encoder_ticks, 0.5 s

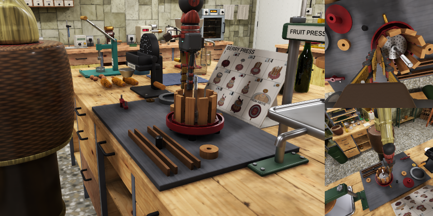R joints 26 28 33 87 -1 32 -7, 547 -254 992, -1 -1 -100, -31 -95 1, 11. Torso joints 404. Base. Camera -98 -1048 1234, 53 79 -31, 83 -56 0
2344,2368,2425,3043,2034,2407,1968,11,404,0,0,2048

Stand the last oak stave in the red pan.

2343,2380,2430,3037,2033,2395,1969,0,404,0,0,2048
